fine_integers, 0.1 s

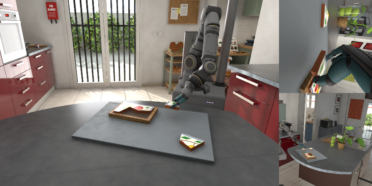R 453 -40 76, 6 -71 -71, 100 5 4, 31, tips 13 9 104, 13 69 105, 6 37 53. Base. Camera 1204 88 401, -88 -34 -35, -36 93 1
45292,-4016,7641,17157,17686,-6718,3139,1294,933,10418,1322,6935,10549,553,3730,5271,0,0,0

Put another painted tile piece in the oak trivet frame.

46024,-5428,7872,15104,19080,-5848,1630,1297,1794,10344,1326,6026,10430,552,3680,5338,-9,-2,-1
